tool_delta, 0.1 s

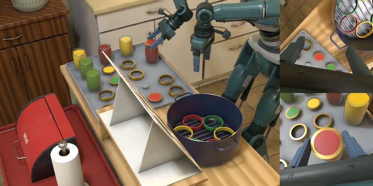R 6 1024 1771, -77 63 -12, -17 -2 98, 64. L 194 887 1362, -1 100 -1, -51 -1 -86, 87. Base. Camera 1141, -3 60 80, 100 5 0

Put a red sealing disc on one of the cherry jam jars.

R492500507501498501518 L437464522500500455500 B500500500
